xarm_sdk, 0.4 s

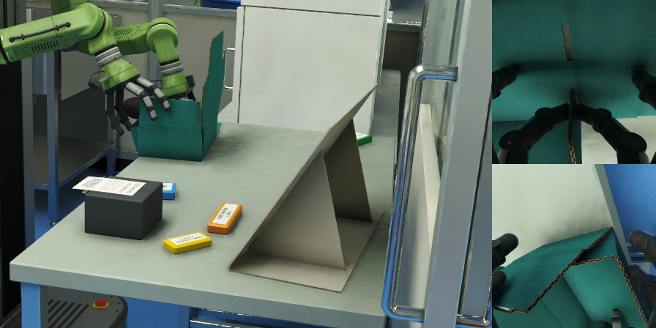R 344 -139 893, 50 -1 -87, -81 36 -47, 100, tips 18 -58 146, 18 57 147, -18 60 146, -18 -76 142. L 394 117 822, 33 -2 -94, 2 100 -1, 103, tips 19 60 146, 18 -59 145, -18 -8 142, -18 8 143. Base. Camera 932 -1877 1342, -18 94 -29, 98 20 6
right.set_servo_cartesian([343.8, -138.7, 893.1, -151.5, 9.7, -108.7])
right.set_gripper_position(672)
right.move_thumb(18.4, -58.2, 146.5)
right.move_index(18.4, 57.5, 146.7)
right.move_middle(-18.4, 60.2, 146.2)
right.move_ring(-18.4, -76.1, 141.7)
left.set_servo_cartesian([393.7, 116.6, 822.1, -179.5, 19.4, 178.9])
left.set_gripper_position(694)
left.move_thumb(18.6, 59.5, 145.8)
left.move_index(18.4, -59.5, 145.5)
left.move_middle(-18.4, -7.6, 142.5)
left.move_ring(-18.4, 7.7, 143.1)
base.move(0.0, 0.0, 0.0)

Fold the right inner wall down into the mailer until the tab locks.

right.set_servo_cartesian([350.9, -138.1, 892.4, -151.5, 9.6, -108.7])
right.set_gripper_position(673)
right.move_thumb(18.3, -57.7, 147.0)
right.move_index(18.4, 57.9, 146.6)
right.move_middle(-18.4, 55.2, 147.0)
right.move_ring(-18.4, -56.0, 146.6)
left.set_servo_cartesian([390.2, 117.9, 810.0, -180.1, 19.0, 178.0])
left.set_gripper_position(673)
left.move_thumb(18.4, 56.9, 146.5)
left.move_index(18.4, -58.2, 146.5)
left.move_middle(-18.4, -1.3, 139.6)
left.move_ring(-18.4, 1.7, 140.3)
base.move(-0.1, 0.0, 0.0)
